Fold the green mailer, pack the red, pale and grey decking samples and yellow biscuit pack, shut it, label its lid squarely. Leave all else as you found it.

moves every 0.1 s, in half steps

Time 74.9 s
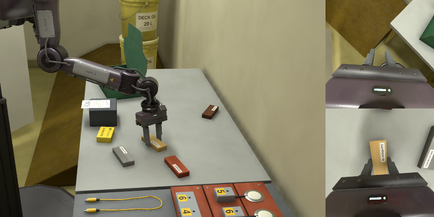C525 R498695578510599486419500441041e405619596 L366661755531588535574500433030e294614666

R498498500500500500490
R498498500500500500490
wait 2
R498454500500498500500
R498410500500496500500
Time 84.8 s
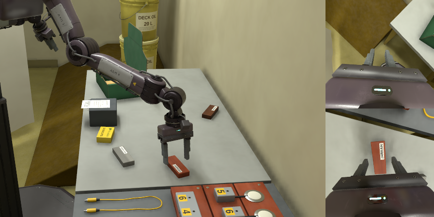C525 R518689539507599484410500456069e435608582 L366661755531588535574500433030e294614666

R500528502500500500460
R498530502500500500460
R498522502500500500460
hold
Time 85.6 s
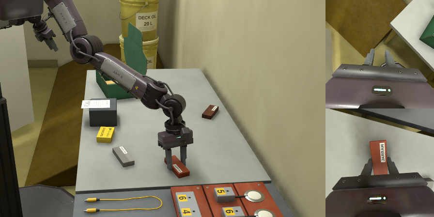C525 R519695539507599485410500456041e439605582 L366661755531588535574500433030e294614666

R498498500500500500490
hold
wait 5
R496498501
hold
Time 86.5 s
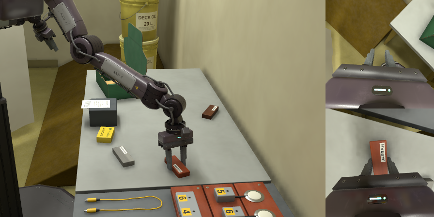C525 R519695539507599485410500456041e439606582 L366661755531588535574500433030e294614666

R496498501
hold
hold
R498452502
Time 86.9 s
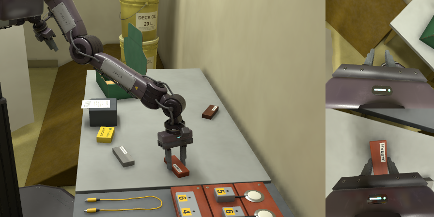C525 R518694539507599485410500456041e438606582 L366661755531588535574501433030e294614666

R498406502500496500500
R495386507500486500500
R487394520500478500500
R477422549500476500500
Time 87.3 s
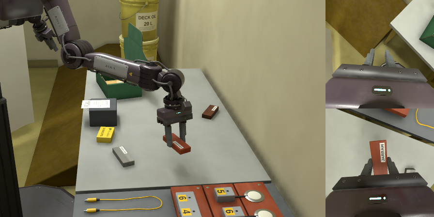C525 R518674542509598485414500448041e430611585 L365661755531588535574500433030e294614666

R469452577500474500500
R463476594500474500500
R458490599500474500500
R458498603500474500500
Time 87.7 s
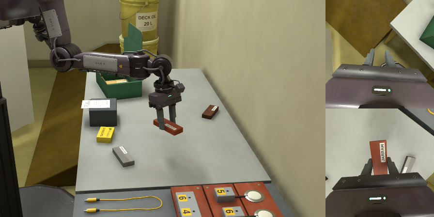C525 R510668561512598487426500433041e418617594 L366661755531588535574500433030e294614666

R458498601500476500500
R458500599502476502500
R460500602502474500500
R460498602500474500500
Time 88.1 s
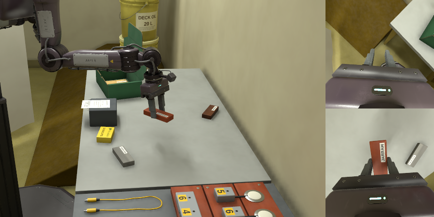C525 R502668583514598489440500420041e405620600 L366661755531588535574500433030e294614666

R458498599500476500500
R458498599502476500500
R458498601502474500500
R460498602500474500500
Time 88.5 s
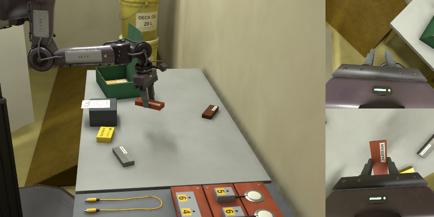C525 R493668606516598492457500410041e395620600 L365661755531588535574500433030e294614666

R460500600500474500500
R460500598502476500500
R460498600502476500500
R460498600500474500500
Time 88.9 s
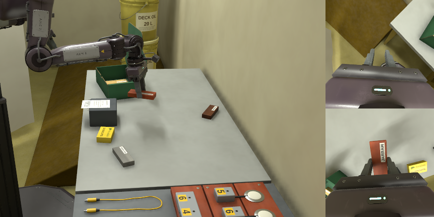C525 R483668631517598496477500403041e393619596 L365661755531588535574500433030e294614666

R458500599500474500500
R458500599502476500500
R460498600502476500500
R460498600500474500500
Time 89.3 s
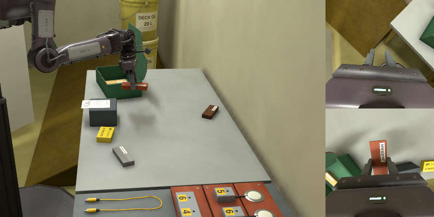C525 R475668653518598499496500400041e398619593 L365661755531588535574500433030e294614666

R460498600500474500500
R460498600502476502500
R460498600502476502500
R458498601502474500500
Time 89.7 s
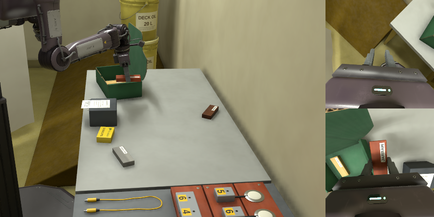C525 R466668676517599502515499401041e406620599 L365661755531588535574500433030e294614666

R458498599500474500500
R458502597500476500500
R461512594502476500500
R470544573502482500500
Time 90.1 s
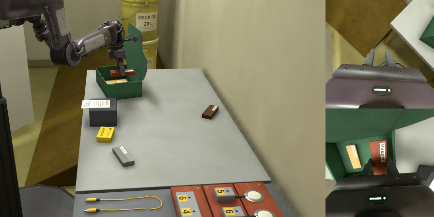C525 R458669695516599505531499405041e414619610 L365661755531588535574500433030e294614666

R479576548502490500500e534492531
R491596521502496500500
R497598504502498500518
R501572496
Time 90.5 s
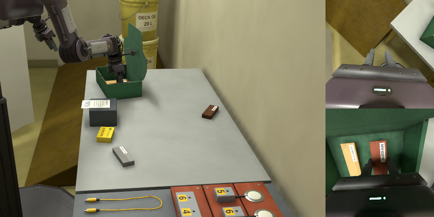C525 R456689702516599505536499407041e420618615 L365661755531588535574500433030e294614666

R501538494
R499516496
hold
hold
hold
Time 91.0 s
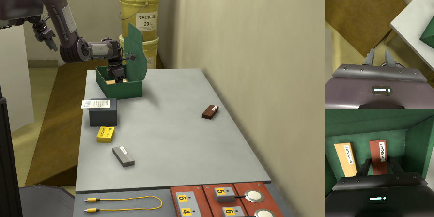C525 R456694702516598506536500407059e421617615 L365661755531588535574500433030e294614666

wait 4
R500500498
hold
hold
hold
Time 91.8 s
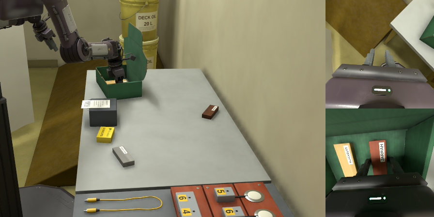C525 R456694702516598506536500407059e421617615 L365661755531588535574500433030e294614666

R498454498
R498416498
R500438498e478504497
R498480498e477504503
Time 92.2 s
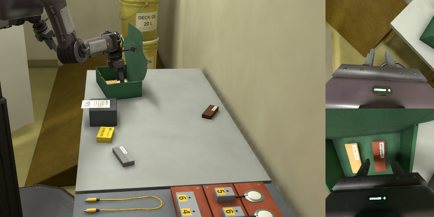C525 R456683702516598506536500407059e418618613 L365661755531588535574500433030e294614666

Re481504507
Re481504507
hold
Re482500512
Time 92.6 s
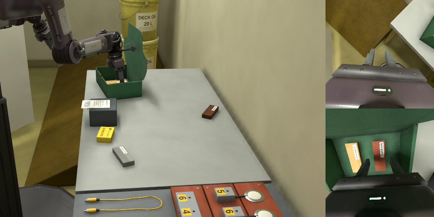C525 R456683702516599506536500407059e414619614 L365661755531588535574500433030e294614666

Re477500517
Re481500520
R500498498e483500520
Re483498524
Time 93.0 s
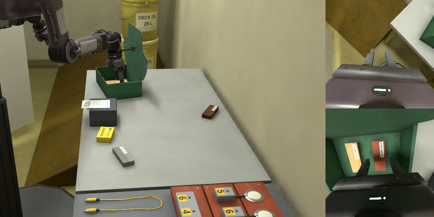C525 R456683702516599506536500407059e409619618 L365661755531588535574500433030e294614666

R500496498500500500510e485498524
R502466488500508500500e505498505
R504428474500516500500e537500479
R507428446500524500500e547500452
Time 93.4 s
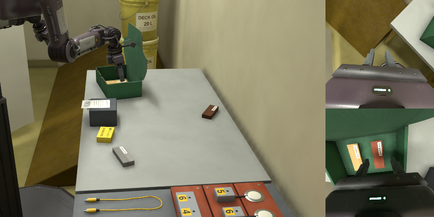C525 R456675700516598505531500405069e411619618 L365661755531588535574500433030e294614666

R507454416500528500500e537500432
R510480398500528500500
R511494392498528500500
R511498392498530500500
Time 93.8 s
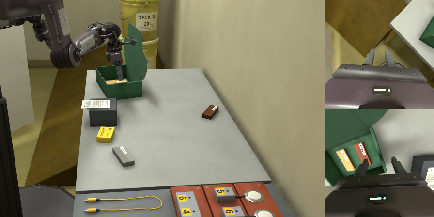C525 R458669679517598502510500400069e415619601 L365661755531588535574500433030e294614666

R510500394500530500500
R510500394500528500500
R512500395498528500500
R510500394498530500500
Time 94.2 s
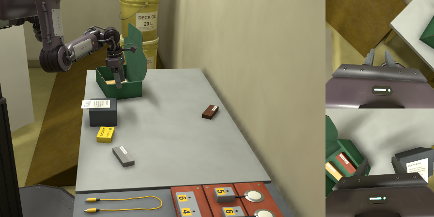C525 R461669656517598498488500401069e409617586 L365661755531588535574500433030e294614666

R510500396500528500500
R510500396500528500500
R510500396498528500500
R510500396498528500500
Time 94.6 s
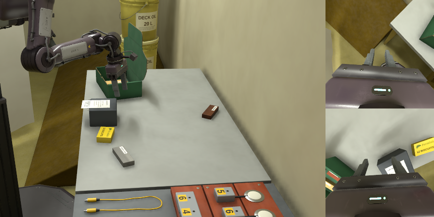C525 R463669633516599495466500406069e395615580 L365661755531588535574500433030e294614666

R512500397500530500500
R512500397500530500500
R510500396498528500500
R510500394498528500500
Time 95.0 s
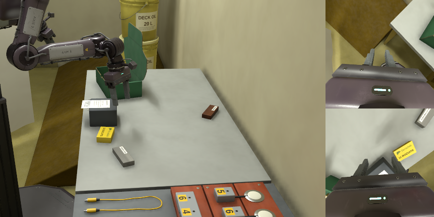C525 R466669610514599491446500416069e381614587 L365661755531588535574500433030e294614666

R510500394500528500500
R510502396500528500500
R510502396498528500500e518512545
R510500398498528500500e532514533
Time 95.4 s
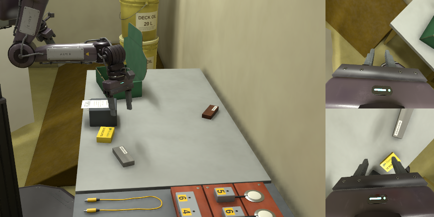C525 R468669587512599488429500429069e379616599 L365661755531588535574500433030e294614666

R510500398500528500500e539514524
R510502396500528500500
R512504399500530500500
R511524407498530500500
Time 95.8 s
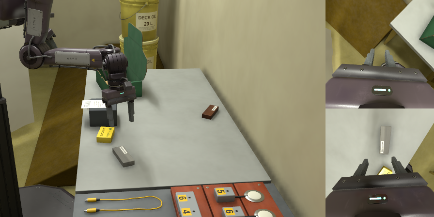C525 R470669565509599486415500447069e389619603 L365661755531588535574500433030e294614666

R509552422498526500500
R503578452498518500500
R500590482
R500566500
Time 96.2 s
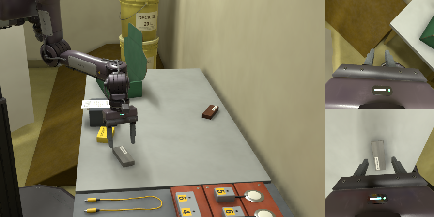C525 R471685553506599485409499459069e405620617 L366661755531588535574500433030e294614666

hold
R498502500
hold
hold
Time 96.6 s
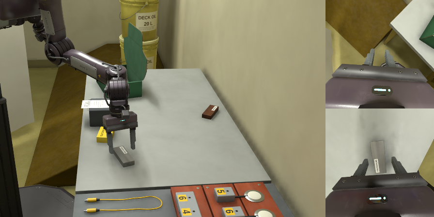C525 R471688553507598484409499459069e406619620 L365661755531588535574500433030e294614666

R502512502502496500500
R502528502502492500460
R502530500500494498460
R500524498498498498460
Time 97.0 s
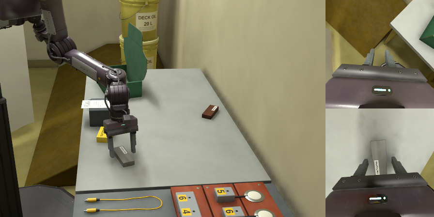C525 R472693553508599485411500455069e408619621 L366661755531588535574500433030e294614666

R498514500
R496504499500500500500
R498500500500500500460
R498498498500500500490
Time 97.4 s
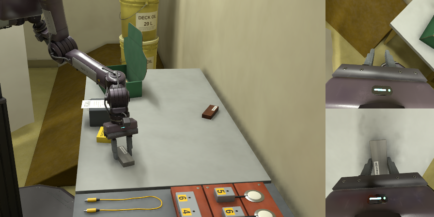C525 R472695553508598484411500455041e409619622 L365661755531588535574500433030e294614666

R498498500500500500490
R498498498500500500490
hold
hold
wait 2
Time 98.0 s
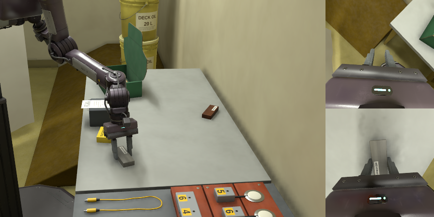C525 R472695553508598484411500455041e409619622 L366661755531588535574500433030e294614666

Re491502495
R500498500e468506480
Re452508467
Re451506463
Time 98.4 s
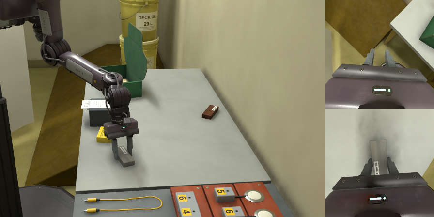C525 R472695553507598484411499455041e403620617 L366661755531588535574500433030e294614666

Re457502464
Re462500465
Re466498465
Re471498464
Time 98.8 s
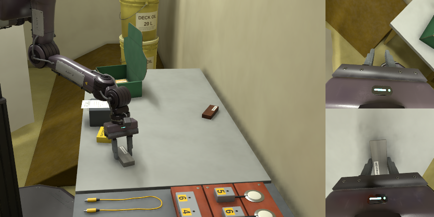C525 R472695553507598484411499455041e394620609 L366661755531588535574500433030e294614666

Re475496462
Re479496461
Re484494457
Re486492454
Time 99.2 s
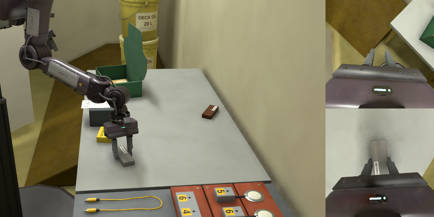C525 R472695553507598484411499455041e389619600 L365661755531588535574500433030e294614666

Re490490452
Re493490451
Re495488445
Re500484441
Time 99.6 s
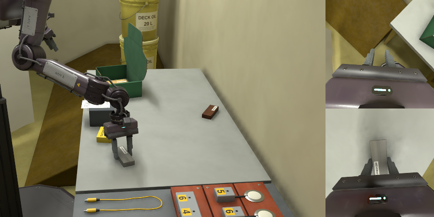C525 R472695553508598484411500455041e387616588 L366661755531588535574500433030e294614666

Re503478436
Re507474432
Re510470429
R498478502e507474446
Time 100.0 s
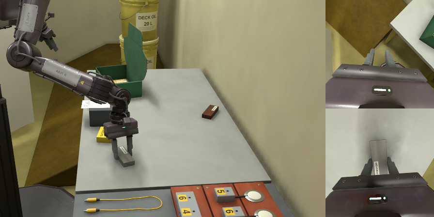C525 R472695553507598484411500455041e388611573 L366661755531588535574500433030e294614666

R500438502502498500500e502492488
R499406504500492500500e503512521
R497394510500482500500e515516522
R497408520500476500500e517492478
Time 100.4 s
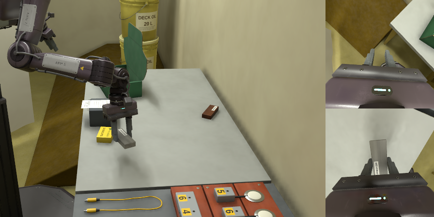C525 R472675555510598486416501447041e389611573 L365661755531588535574500433030e294614666

R497440538500476500500e511460433
R491464553500478500500e505444418
R487478569500478500500e504456440
R484490589502474500500e507478475
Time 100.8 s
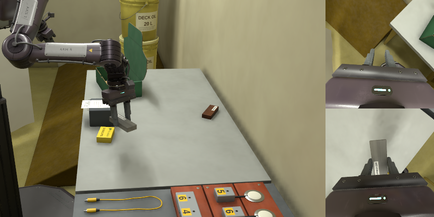C525 R470668565512598486425500434041e390601559 L366661754531588535574501433030e294614666

R484496603502472500500e511496493
R486498605500472500500e518500498
R486498605500470500500e529500496
R484498603502470500500e542498492
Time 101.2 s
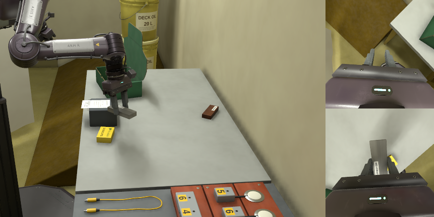C525 R467668591514598490443499418041e394601558 L366661755531588535574500433030e294614666

R484498603502470500500e558494488
R484498605502470500500e578488488
R484498605502470500500e598484495
R484498605500470500500e612484505
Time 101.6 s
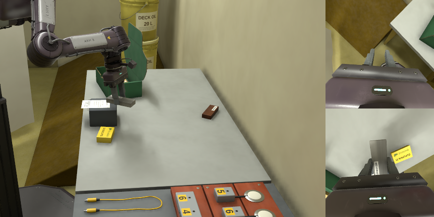C525 R464668614516598493464500407041e411599555 L366661755531588535574500433030e294614666

R484498605500472500500e624480521
R484498605502472500500e628478540
R482498603502470500500e621478557
R483496599502470502500e609480571
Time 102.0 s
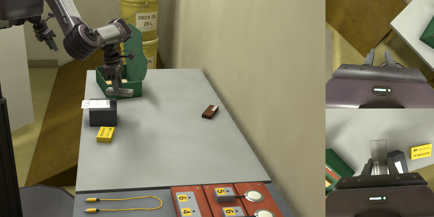C525 R460668637517598497485500401041e438595564 L366661755531588535574501433030e294614666

R485496597502472502500e594484583
R484496599500472500500e576490591
R482498601500472500500e561492597
R480498600502472500500e545494599
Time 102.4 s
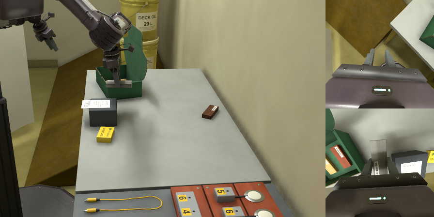C525 R458668659517599501506500400041e455592583 L366661755531588535574500433030e294614666

R482496603502470500500e531500599
R482496603500470500500e519506599
R482498603500470500500e505508598
R482498603500470500500
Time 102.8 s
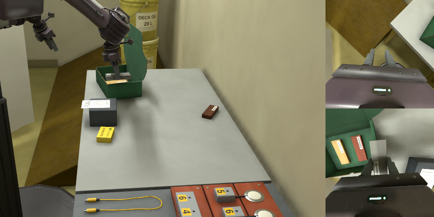C525 R454668682516599504529499404041e460593605 L366661755531588535574500433030e294614666

R482496603502470500500
R482496603502470498500
R482498603500472498500
R482498603500472500500
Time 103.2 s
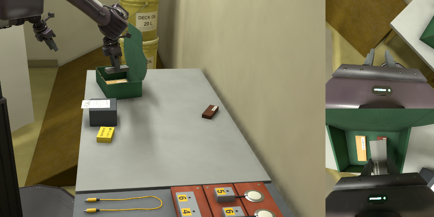C525 R451668705515599508549499413041e456594625 L365661755531588535574500433030e293614666

R483506599502472500500
R484530585502476500500
R487556565502482500500
R493580535502490500500
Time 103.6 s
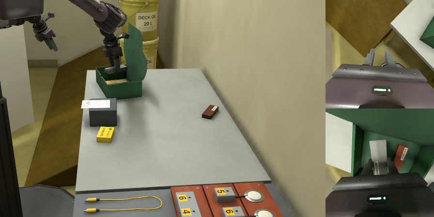C525 R448677722513599510563500422041e450592641 L365661755531588535574500433030e293614666

R499586508502498500518
R501564496
R501534494
R499514494
